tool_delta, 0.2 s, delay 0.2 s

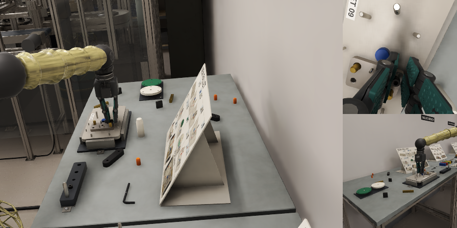R -274 600 1320, 1 100 1, 100 -1 8, 16. Base. Camera 672, -3 42 91, 100 8 0

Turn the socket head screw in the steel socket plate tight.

R494512500500500590484 B500500500
